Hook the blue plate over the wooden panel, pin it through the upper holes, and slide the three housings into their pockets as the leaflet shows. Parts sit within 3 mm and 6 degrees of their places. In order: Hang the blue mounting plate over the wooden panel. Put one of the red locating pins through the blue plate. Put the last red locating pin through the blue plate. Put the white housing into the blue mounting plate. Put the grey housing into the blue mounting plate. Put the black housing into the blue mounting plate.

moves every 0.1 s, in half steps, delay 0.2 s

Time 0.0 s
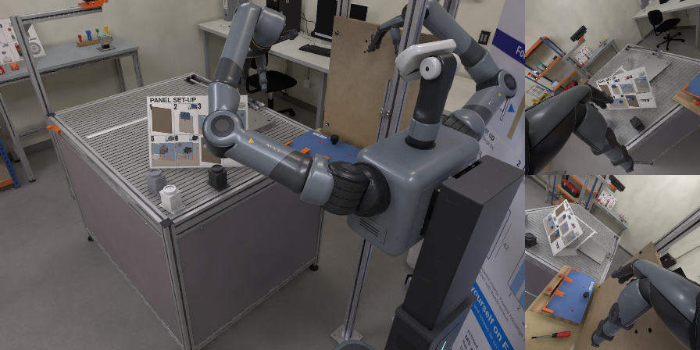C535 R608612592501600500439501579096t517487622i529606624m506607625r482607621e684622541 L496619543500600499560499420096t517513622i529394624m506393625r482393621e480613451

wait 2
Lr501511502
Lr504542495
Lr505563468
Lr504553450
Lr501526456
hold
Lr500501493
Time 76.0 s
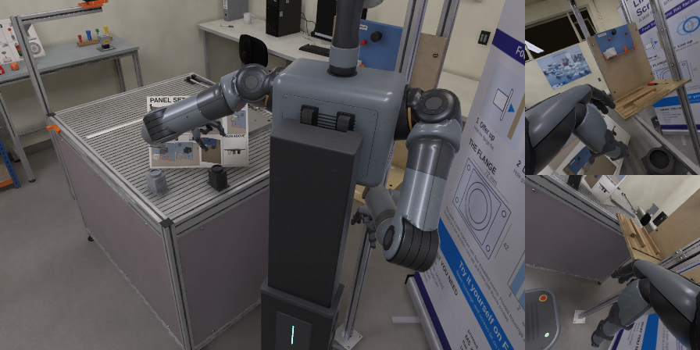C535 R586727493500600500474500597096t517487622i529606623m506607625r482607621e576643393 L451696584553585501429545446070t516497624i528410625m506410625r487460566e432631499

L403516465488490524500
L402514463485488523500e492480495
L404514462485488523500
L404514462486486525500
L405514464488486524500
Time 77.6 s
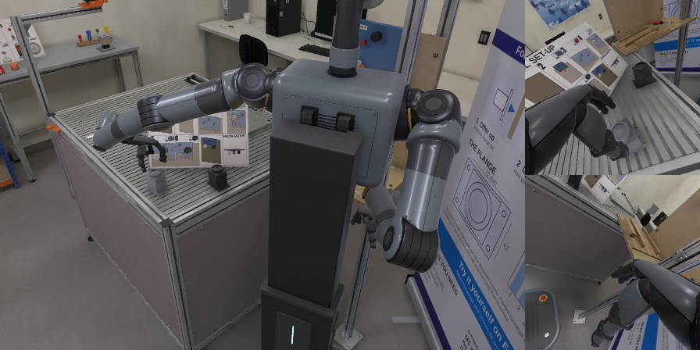C535 R586727493500600500474500597096t517487622i529606623m506607625r482607621e576644392 L401708564516598486436499423070t516497624i528410625m506410625r487460566e429624500

L500542500t500499500i500501500m500502500r500500501
L500548500503500501500t500494500i500503500m500504500r500501500
L500550500t500502500i500500499m500500501r500500501
L499548498i500500499m500499500
L500540500i500499500
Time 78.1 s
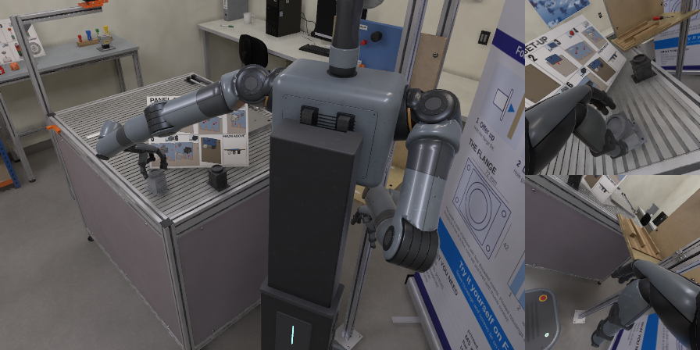C535 R586727493500600500474500597096t517487622i529606623m506607625r482607621e576644392 L401719564516598487436500423063t517492624i527413625m506413625r487460567e433633506

L500530500
L500516500
hold
hold
hold
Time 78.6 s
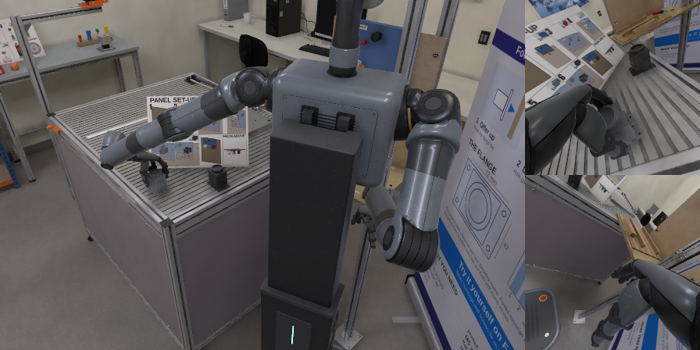C535 R586727493500600500474500597096t517487622i529606623m506607625r482607621e576644392 L401726564516598487436500423067t517495624i527412625m506411625r487460567e438640513

hold
Lt500499500i500503500m500503500
Lt500496500i500505500m500505500
Lm500505500
Lt500496500i500505500m500505500
Lt500497500i500505500m500505500
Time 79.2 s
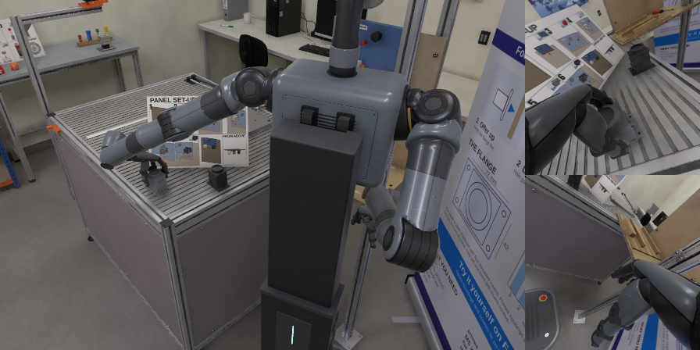C535 R586727493500600500474500597096t517487622i529606623m506607625r482607621e576644392 L401726564516598487436500423060t517492624i527416625m506416625r487460567e438639513

Lt500497500i500505500m500505500
Lt500497500i500505500m500505500
Lt500496500i500505500m500505500
Lt500496500i500505500m500505500
Li500502500m500502500
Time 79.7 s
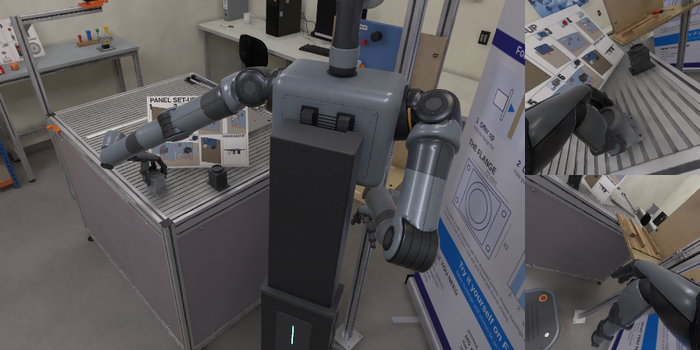C535 R586727493500600500474500597096t517487622i529606623m506607625r482607621e576644392 L401726564516598487436500423050t517489624i526422625m506422625r487460567e438639513

Lt501482498i499508499m500508498r500500497
Lt502469494i499513498m500513496
L500496500t503465492i499516497m500516495r500500497
L501480502t503465491i498519496m500518494r500500497
L503460503501502497500t503465491m500519494r500500497
L513438506506504489500r500500497
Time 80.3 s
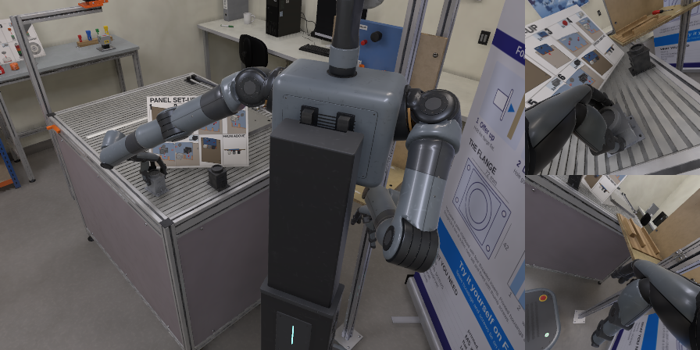C535 R586727493500600500474500597096t517487622i529606623m506607625r482607621e576644392 L401724564516598487436500423046t516486624i526424625m506423625r487460563e437638511

L528422511513508478500r500500497
L547418516517510472500
L564424522516510470500t504465491r500499497
L578432526516510470500
L585438525519508471500
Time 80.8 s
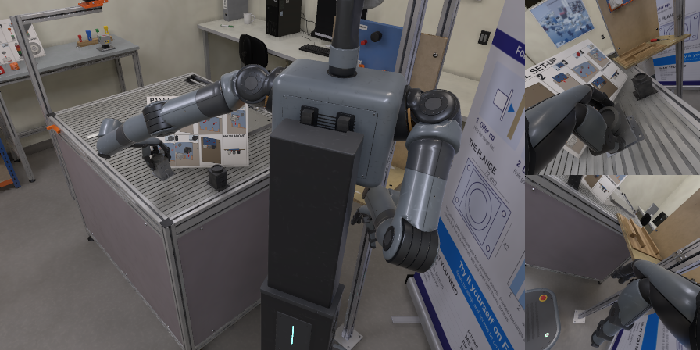C535 R586727493500600500474500597096t517487622i529606623m506607625r482607621e576644392 L411705568533594496432520429046t516486624i526424625m506424625r487459559e431628501

L588446524519506471500r500499499
L592450522516506470500e505514468
L596456521517506472500
L599460518517506472500
L598464516516504475500
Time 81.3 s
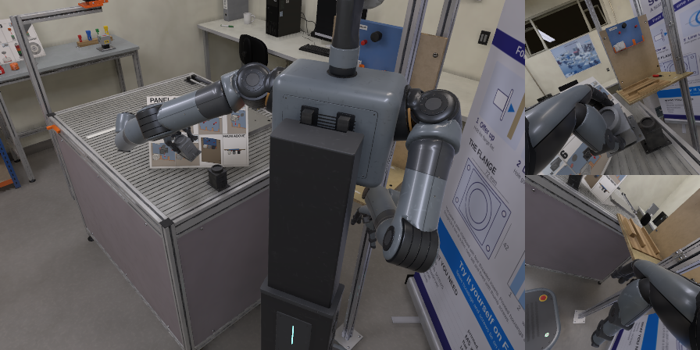C535 R586727493500600500474500597096t517487622i529606623m506607625r482607621e576644392 L435690575555583507437548439046t516486624i526424625m506424625r487458557e431628492

L600466515516504475500
L602468514516502475500
L604470514515502477500
L605472511515502477500
L604474509515500479500
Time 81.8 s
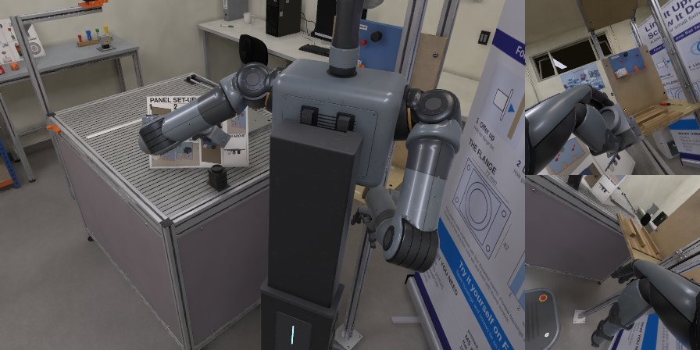C535 R586727493500600500474500597096t517487622i529606623m506607625r482607621e576644392 L463680580572567516448569450046t516486624i526424625m506424625r487458557e434636485

L604474509515500479500
L606474508514500480500t505465491r500499499
L607476506514498482500
L607476506515498483500
L607478506513498484500e547550495
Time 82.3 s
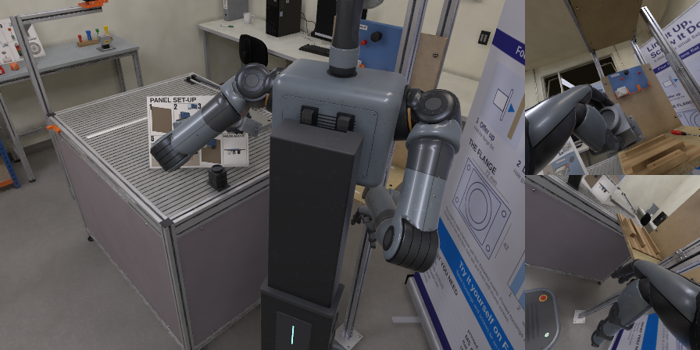C535 R586727493500600500474500597096t517487622i529606623m506607625r482607621e576644392 L492673582583550524462583460046t517486624i526424625m506424625r486457556e442646481

L607478506513498484500
L607476504513496484500
L607476504514496486500
L607476504515496488500
L607476504513496489500
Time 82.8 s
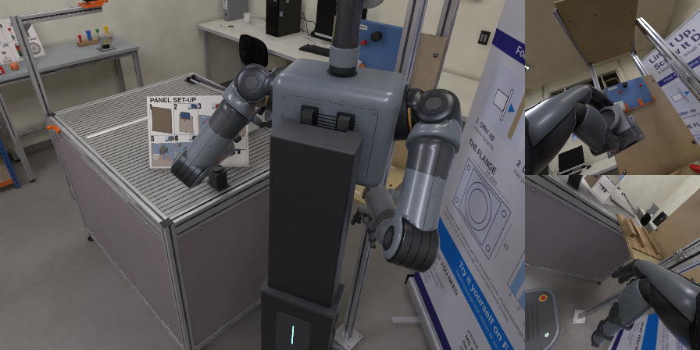C535 R586727493500600500474500597096t517487622i529606623m506607625r482607621e576643393 L521666584589534532475592470046t517486624i526424625m506424625r486457556e455659481

L607474506513494489500
L605474507513494491500
L605470507514494492500
L605468507514494492500e576532518
L605466511512494493500e568526525
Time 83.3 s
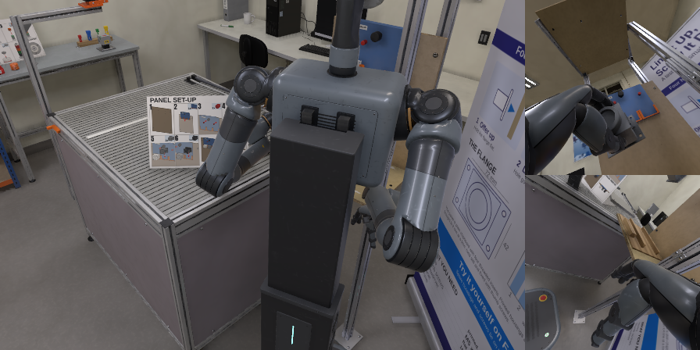C535 R586727493500600500474500597096t517487622i529606623m506607625r482607621e576643393 L549658587589521540486597481046t517486624i526424625m506424625r486457556e472669485

L602462514513494495500e547518540
L597456518514492497500e533512552
L593454524514492497500e532508561
L589448530515492499500e544506564
L583444539513492499500
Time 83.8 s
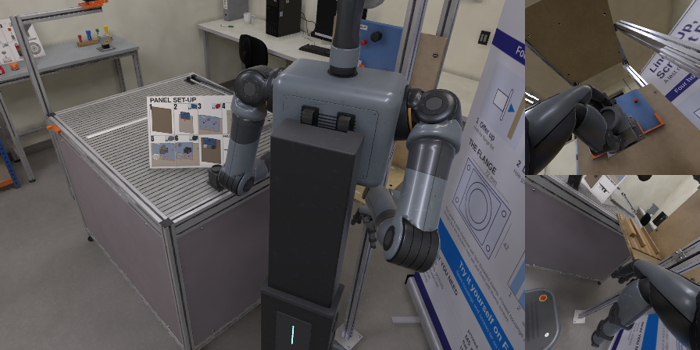C535 R586727493500600500474500597096t517487622i529606623m506607625r482607621e576643393 L576646591587511547492599493046t517486624i526424625m506424625r486457556e485674497

L574438548513492501500
L565436557513490501500
L552444562511490502500
L539454562510492503500
L526470552510494503500
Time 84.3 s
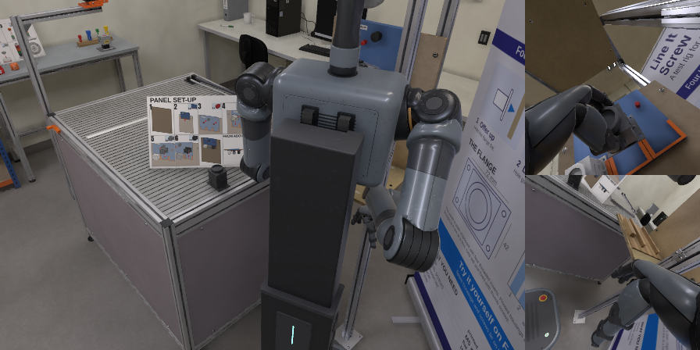C535 R586727493500600500474500597096t517487622i529606623m506607625r482607621e576643393 L596630605584505555491600505046t517486624i526424625m506424625r486457556e502673514

L518484536507496502500
L509494518
hold
hold
hold
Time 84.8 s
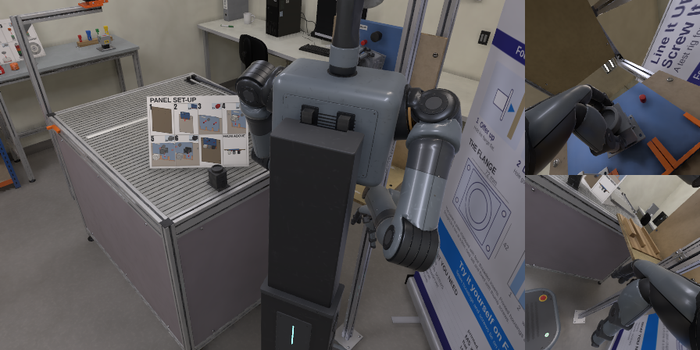C535 R586727493500600500474500597096t517487622i529606623m506607625r482607621e576643393 L601626613582503557490599509046t517486624i526424625m506424625r486457556e508671522

hold
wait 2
L500500500t502464491
hold
hold
L508496510
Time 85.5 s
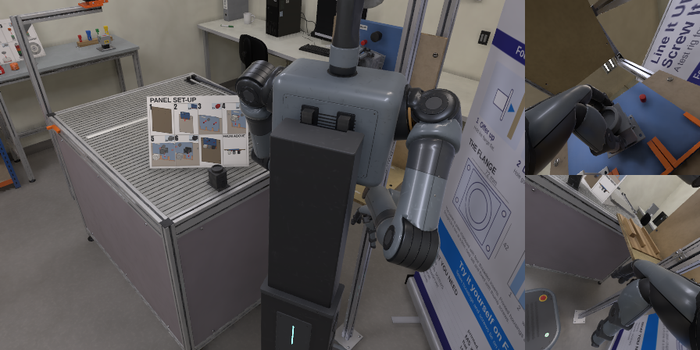C535 R586727493500600500474500597096t517487622i529606623m506607625r482607621e576643393 L600626613582503557490599509046t517486624i526424625m506424625r486457556e508671522

L518494519501498502500
L521496520
L517504517
L510510509
L503516501
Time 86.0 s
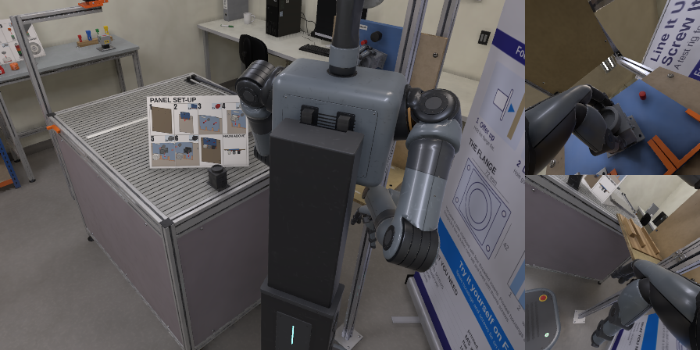C535 R586727493500600500474500597096t517487622i529606623m506607625r482607621e576643393 L604626616581504558489599509046t516486624i526424625m506424625r486457556e511669526

L504516500
L504514500497500497500
L501518504489500487500t504464491
L496526506482500481500
L498536505486500486500e507504484
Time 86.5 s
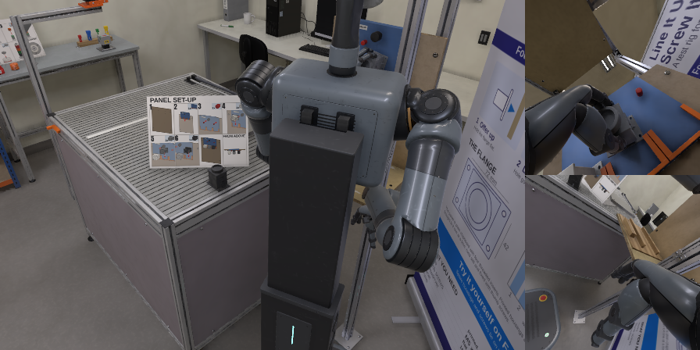C535 R586727493500600500474500597096t517487622i529606623m506607625r482607621e576643393 L604629616581503558491599508046t516486624i526424625m506424625r486457556e513669523

L499542503
L501544502
L503536501
L502520499
L502508499
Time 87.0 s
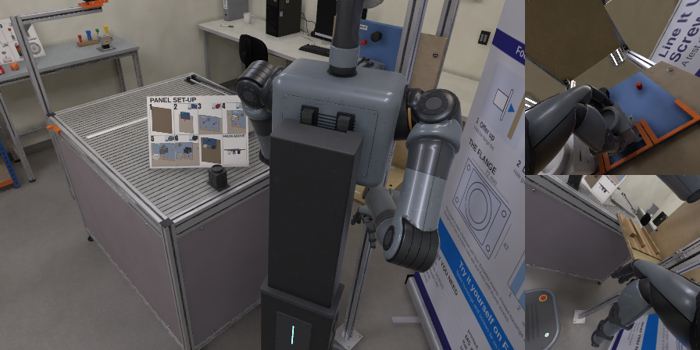C535 R586727493500600500474500597096t517487622i529606623m506607625r482607621e576643393 L604639617582500558500600500046t516486624i526424625m506424625r486457556e514670521

hold
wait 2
L503504501t502481497i499510498m500509498
Lt499500500i500501500m500501500
Lt500501500i500499500m500499500
L503504501t500502500i500499500m500499500
